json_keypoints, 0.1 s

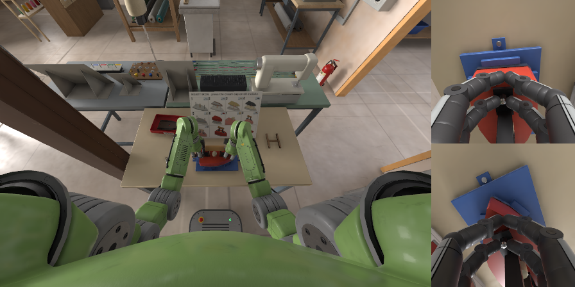R 450 -78 89, 4 11 -99, -93 37 0, 0, tips 18 -6 146, 18 7 146, -18 12 147, -18 -11 147. L 459 90 89, -1 -12 -99, 99 -11 0, 0, tips 18 8 145, 18 -5 145, -18 -10 147, -18 11 146. Base. Head 0 60. Camera 98 0 827, 50 0 -87, 0 -100 0
{"right": {"points": [444.4, -91.0, 208.4, 458.9, -81.8, 89.2, 440.4, -74.4, 89.2], "thumb": [18.3, -6.3, 146.0], "index": [18.4, 6.9, 146.1], "middle": [-18.4, 11.6, 146.8], "ring": [-18.4, -10.5, 146.9]}, "left": {"points": [460.3, 104.1, 208.0, 468.5, 88.8, 88.8, 448.6, 90.9, 88.9], "thumb": [18.2, 7.9, 145.4], "index": [18.4, -4.9, 145.2], "middle": [-18.4, -10.5, 146.6], "ring": [-18.4, 11.2, 146.2]}, "base": [0.0, 0.0, 0.000], "head": [0.001, 1.049]}

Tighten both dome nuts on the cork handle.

{"right": {"points": [435.3, -85.1, 206.9, 450.9, -81.5, 87.6, 436.2, -67.9, 87.8], "thumb": [18.3, -4.3, 145.1], "index": [18.4, 3.7, 144.9], "middle": [-18.4, 5.8, 144.6], "ring": [-18.4, -4.1, 144.7]}, "left": {"points": [476.6, 98.5, 207.2, 475.8, 81.1, 88.1, 459.7, 92.9, 88.1], "thumb": [18.2, 6.8, 144.8], "index": [18.4, -3.8, 144.1], "middle": [-18.4, -4.2, 144.5], "ring": [-18.4, 6.2, 144.4]}, "head": [0.001, 1.047]}
